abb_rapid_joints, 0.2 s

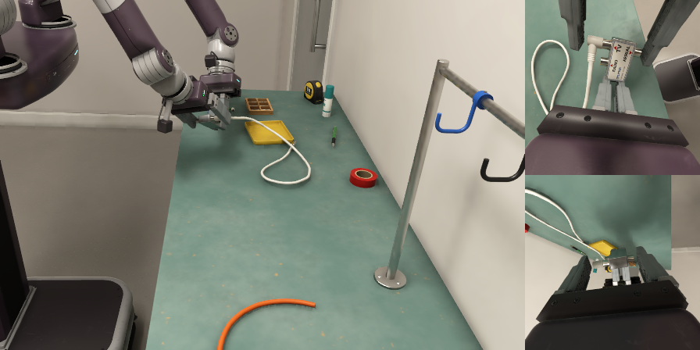R joints 1 -5 91 65 97 31 -162, 479 -82 110, 48 51 -71, -87 40 -30, 82. L joints -12 45 36 65 56 44 29, 500 -35 77, -4 -58 -81, -89 39 -24, 11. Torso joints 783. Camera 496 -1139 557, 10 87 -49, 100 -8 6
T_ROB_R: MoveAbsJ [1.2,-4.8,91.0,64.6,97.2,31.4,-161.8], vmax, fine, tool0;
T_ROB_R: g_MoveTo 81.6;
T_ROB_L: MoveAbsJ [-11.8,44.6,35.7,65.1,55.8,44.4,29.1], vmax, fine, tool0;
T_ROB_L: g_MoveTo 11.4;
Set_torso [782.9];

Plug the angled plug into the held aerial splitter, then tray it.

T_ROB_R: MoveAbsJ [2.5,-8.4,90.8,68.2,95.7,31.6,-161.2], vmax, fine, tool0;
T_ROB_R: g_MoveTo 84.6;
T_ROB_L: MoveAbsJ [-11.8,44.4,35.8,65.2,55.9,44.3,28.9], vmax, fine, tool0;
T_ROB_L: g_MoveTo 0.0;
